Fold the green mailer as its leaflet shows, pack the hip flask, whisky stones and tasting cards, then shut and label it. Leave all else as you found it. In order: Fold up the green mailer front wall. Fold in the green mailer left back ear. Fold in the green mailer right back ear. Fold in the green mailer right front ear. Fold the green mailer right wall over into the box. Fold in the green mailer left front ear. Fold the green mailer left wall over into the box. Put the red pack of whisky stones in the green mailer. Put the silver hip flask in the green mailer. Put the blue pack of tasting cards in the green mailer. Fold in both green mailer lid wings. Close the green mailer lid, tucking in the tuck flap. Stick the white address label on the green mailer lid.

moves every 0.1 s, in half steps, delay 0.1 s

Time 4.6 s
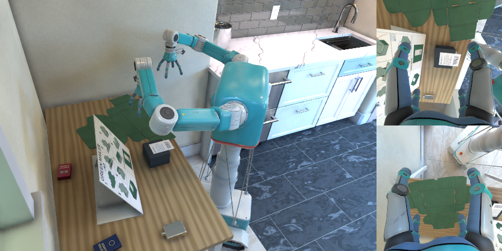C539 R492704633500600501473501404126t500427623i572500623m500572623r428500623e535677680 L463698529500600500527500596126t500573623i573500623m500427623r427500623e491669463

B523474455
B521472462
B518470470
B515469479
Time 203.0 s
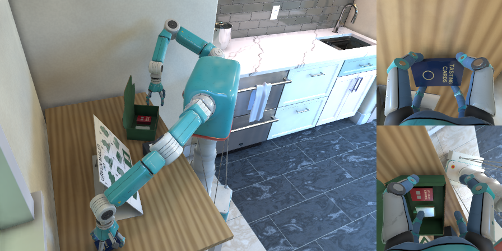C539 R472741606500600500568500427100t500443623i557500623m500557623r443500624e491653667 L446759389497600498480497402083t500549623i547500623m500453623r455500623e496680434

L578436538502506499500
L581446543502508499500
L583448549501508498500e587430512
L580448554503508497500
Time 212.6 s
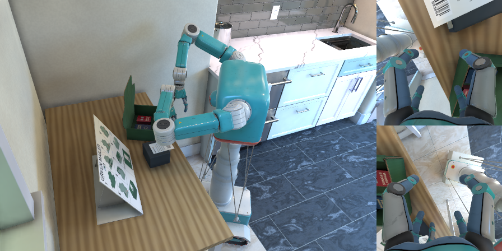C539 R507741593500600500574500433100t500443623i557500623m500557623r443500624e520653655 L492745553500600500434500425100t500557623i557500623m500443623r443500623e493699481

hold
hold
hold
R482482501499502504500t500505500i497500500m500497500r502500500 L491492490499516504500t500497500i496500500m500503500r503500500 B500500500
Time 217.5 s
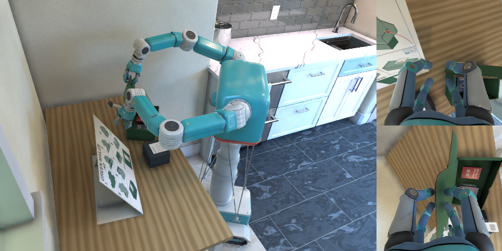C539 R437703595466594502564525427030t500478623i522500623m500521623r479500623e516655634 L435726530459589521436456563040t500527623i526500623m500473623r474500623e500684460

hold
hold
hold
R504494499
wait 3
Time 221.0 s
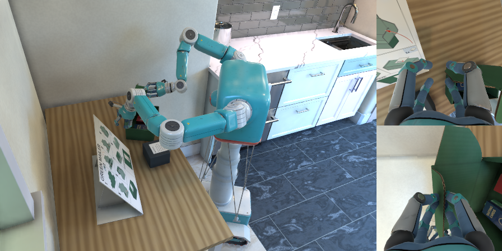C539 R456720593401514503508569428003t500493621i509500623m500509623r491500623e514660639 L435726529459589521436455563040t500527623i526500623m500473623r474500623e500684460

R490530503503502516500
hold
R499516502
hold
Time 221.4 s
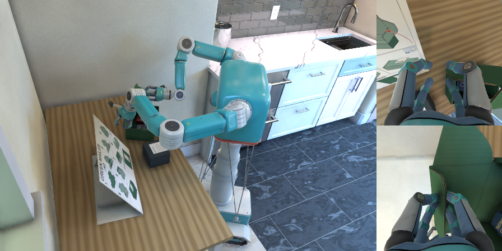C539 R454722593400500503498570428004t500492621i509500624m500510624r490500623e513665637 L435726529459589521436456563040t500527623i526500623m500473623r473500623e500684460

R499516502502500493500
R499512502504500491500r523500485
R497498503502502477500t500504496i487500490m500487490r514500490
R495484504501502462500t500491501i504500497m500503497r497500498e517444524
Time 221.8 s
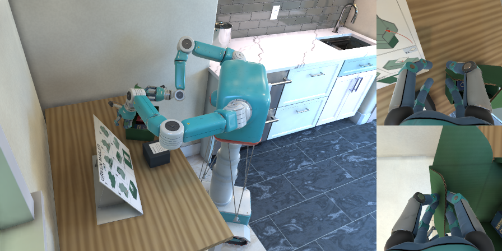C539 R454722593400502503499570429004t500492621i509500624m500510624r490500623e513663638 L435726529459589521436456563040t500527623i526500623m500473623r473500623e500684460

R497474503502500456500t500482502i516500499m500516499r485500500e525432528
R497464503502500458500t500480503i518500500m500518500r483500501
R494454500501500460500i516500501r483500501
R496450499499500461500t500495500i508500501m500507501r488500500
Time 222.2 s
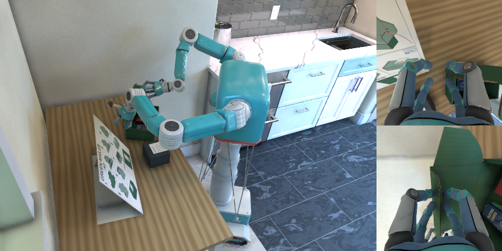C539 R453717594405531503519568429035t500475623i522500622m500523622r477500623e519649644 L435726530459589521436456563040t500527623i526500623m500473623r473500623e500684460

R505448509498500465500t500500501i502500501r493500500
R517448522499500469500t500501500r501500500
R529454544498500471500t500505498i494500498m500493498r509500498
R531464562496498472500t500501500i499500500m500499500r504500500e552456564
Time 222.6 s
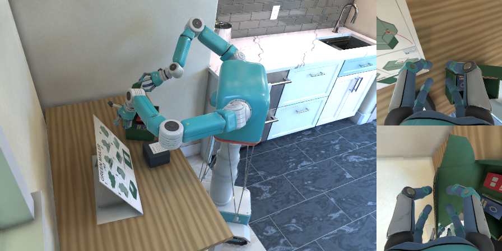C539 R455707597415553503535560428040t500473623i527500623m500527623r470500623e528637652 L435726530459589521436456563040t500527623i526500623m500473623r473500623e500684460

R511490580494496473500t500499500i501500500m500501500
R485514592492494471500t500498501m500503501r499500501
R470530598489492470500
R465532595489492470500
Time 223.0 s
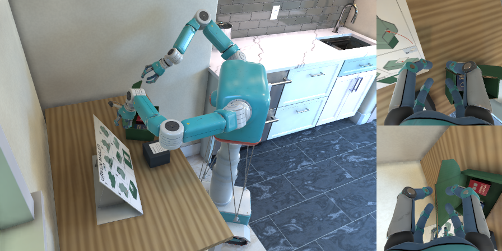C539 R456707615429570497549547427039t500474623i526500623m500526623r473500623e535637668 L435726530459589521436456563040t500527623i526500623m500473623r473500623e500684460

R458544579489492468500
R448556557488490466500
R437566535488490466500
R437568518489492468500
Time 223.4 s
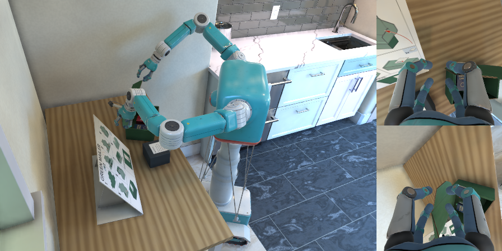C539 R446718630448584486562527427040t500473623i527500623m500526623r473500623e529651674 L435726529459589521436456563040t500527623i526500623m500473623r473500623e500684460

R462544505494494481500
hold
hold
hold
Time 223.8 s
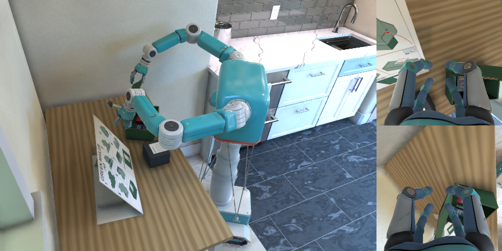C539 R439727632459589481568516428040t500473623i527500623m500527623r473500623e524659672 L435727530459589521436456563040t500527623i526500623m500473623r473500623e500684460

R505504488500502500500 L500504515500504500500
R510510476498504501500 L500510529500508500500
R507512467e492492479 L502514537
R502512464500502500500 L503512539
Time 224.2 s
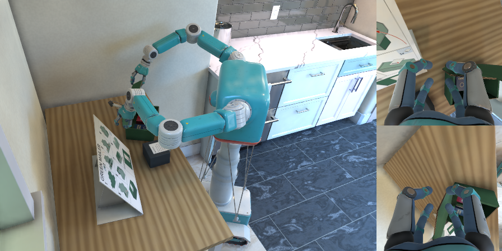C539 R440728629458589481566516427040t500473623i527500623m500527623r473500623e523658670 L435728534460589523439456565040t500527623i526500623m500473623r473500623e498686463

R498514459 L503514541
R500514463 L502514537
R502508477 L502506522
L502500508
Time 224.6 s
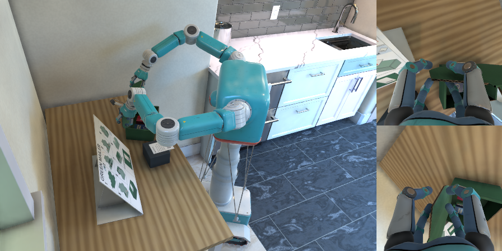C539 R440732621458589482566516426040t500473623i527500623m500527623r473500623e521659665 L435731541460589523439456565040t500527623i526500623m500473623r473500623e496687468

R502496499
hold
hold
hold
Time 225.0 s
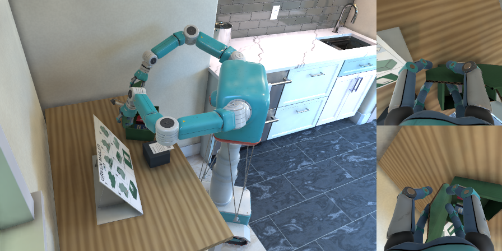C539 R440732620458589482566516426040t500473623i527500623m500527623r473500623e521659665 L435732542460589523439456565040t500527623i526500623m500473623r473500623e495688469

hold
L504496499
hold
L502496499
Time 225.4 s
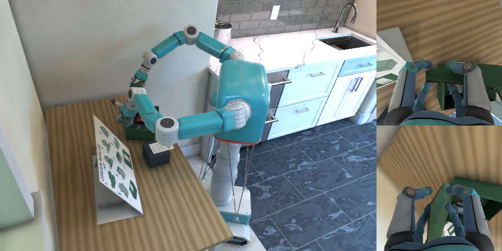C539 R440732620458589482566516426040t500473623i527500623m500527623r473500623e521659665 L435732542460589523439456565040t500527623i526500623m500473623r473500623e495688469

hold
hold
R504496499501502502500t500505500i496500500m500495500r504500500 L504496501t500495500i495500500m500505500r504500500
R504496501499504502500 L504496501502498499500
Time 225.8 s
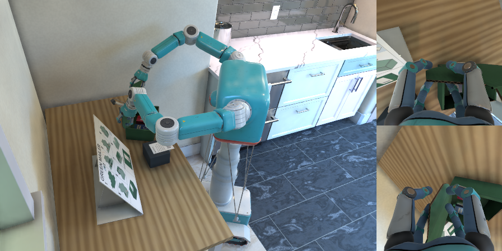C539 R440732620458589482566516426040t500473623i527500623m500527623r473500623e521659665 L435732542460589523439456565040t500527623i526500623m500473623r473500623e495688469

R506496500t500505500i496500500m500495500r504500500 L506496498502496501500t500495500m500506500
R506498500498504501500t500505500i496500500m500495500r505500500 L506498498502496501500t500495500i495500500m500506500r504500500
R506498498498504501500t500505500i496500500m500495500 L506498500502496501500t500495500i495500500m500506500r504500500
R506498498498504501500t500505500i496500500m500495500r505500500 L506498500502496501500t500495500i495500500m500506499r504500500
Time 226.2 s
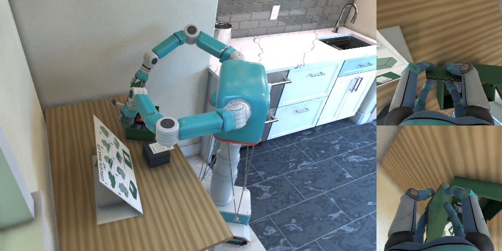C539 R440732620457588482564516425029t500479623i522500623m500521623r478500623e521658665 L436732542459588523437455563028t500521623i521500623m500479623r477500623e496688468

R506498500498504501500t500505500i496500500m500495500r505500500 L506496500502496501500t500495500i495500500m500506499r504500500
R506498500496504501500t500505500i496500500m500495500r505500500 L506496500502496499500t500501500i495500500m500505500r504500500
R508498500494508502500t500505500i495500500m500495500r505500500 L508498500504494501500i495500500m500505500r504500500
R512498499490514503500t500505500i495500500m500494500r505500500 L511498501507488502500i499500500m500505500r504500500
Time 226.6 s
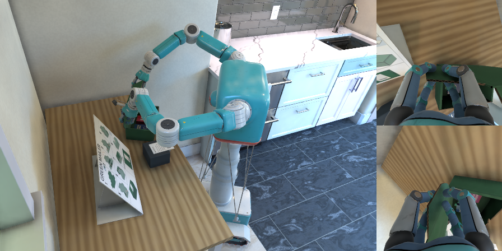C539 R441732620456588481561514422017t500485623i518500623m500516623r483500623e522657666 L437732542458588523436453561017t500516623i517500624m500486623r482500623e496688467

R517498495487522506500t500500499i495500500m500494500r505500500 L515500502513480502500t500501500m500505500r504500500e506500486
R521500494481526508500t500499500i495500500m500494500r505500500e512470497 L518500503518474503500m500505500r504500500e508506483
R521502494479530506500i495500500m500499500r505500500 L519500501520472503500m500505500r505500500
R521502494477530507500i495500500m500500499r501500500e510476497 L520500503521470502500m500506500r505500500
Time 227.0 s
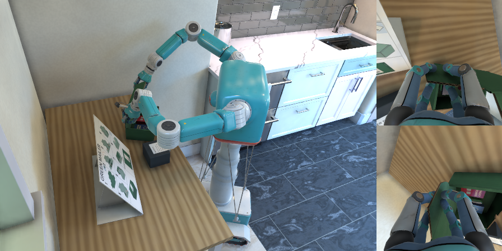C539 R444732619450584480549508413010t500487623i513500623m500510624r488500624e524653666 L439732542454585525429447547014t500519623i516500624m500491623r486500623e497689464

R521502494477530507500i495500500e509490508 L520500503522470504500i499500499r505500500
R519502494476530505500t500501499i495500500e505506517 L518500505522470504500m500501499r505500500
R516502491476532505500i494500499e503520526 L518502505522470504500r506500500
R514500490474530505500t500506497i494500496m500494497r508500496 L517502508524472503500r507500499
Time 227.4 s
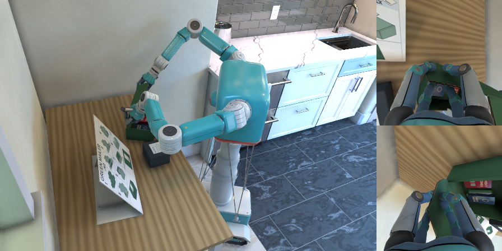C539 R448733618440577478526493404012t500485624i508500624m500511623r489500624e526651669 L443732543445579528423439518011t500519623i519500624m500494624r490500624e499694461

R513500488474528505500t500512494i487500491m500486492r516500491 L517502510524472503500t500499500i496500498m500503499r504500498
R513500488474528503500t500518490i480500485m500479486r523500485 L516502512526472503500t500493497i487500494m500512494r511500493
R513498486474530505500i479500485m500478485r523500485 L516502512526474503500t500487494i478500489m500520488r519500487
R511498486474530505500i479500485 L518502511524474503500t500485492i474500485m500523483r523500483
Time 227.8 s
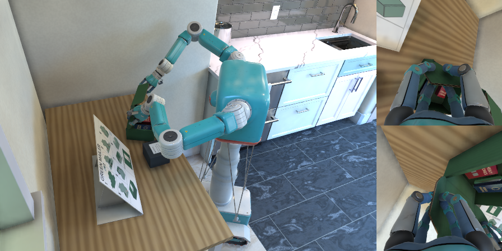C539 R450734616434572478509478403007t500488623i507500623m500509622r491500623e526658674 L446733545438573529423437494008t500517623i518500624m500495623r492500624e501698460

R511498488473530506500t500513493i481500487m500482488r520500487 L518500513524472505500t500490494i477500487
R511498488473528506500t500514493i479500485m500480487r523500485 L515500516524472505500i480500488m500522484
R509498487474528505500t500511494i482500488m500483489r520500487 L513500517524472505500
R506498486476530505500t500512493i480500486m500481487r521500486 L512500519523472506500t500491495
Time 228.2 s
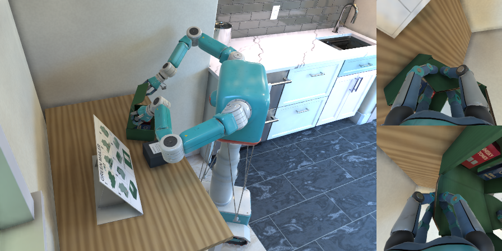C539 R453734613427565479490460409004t500490622i506500622m500507622r491500623e526667679 L448734547430566528429438468002t500511620i512500622m500496623r493500623e501705461

R506500486474530505500i479500485m500480486r522500485 L512502519521472508500i482500490
R506500486474528505500t500512493 L512502519523472508500i483500490
R508500485474528505500 L511500522524472503500
R506498486474528505500 L509500522525474501500
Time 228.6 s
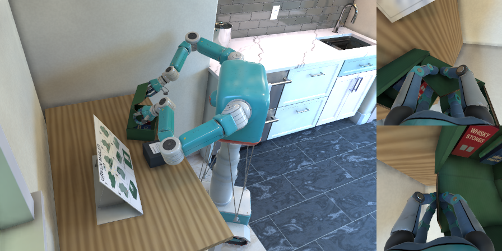C539 R453735611421560484473443422004t500490622i506500622m500507622r492500623e525676680 L450734550422558523441442444002t500511620i512500621m500496623r494500623e502713467

R504498486472526504500 L507500523527476500500m500523483
R504498486471524502500e494528493 L505500524527480499500
R502496485469522501500e496526495 L504500515516488499500
R501496483468522499500e496530495 L504500507506496500500t500493496m500524482
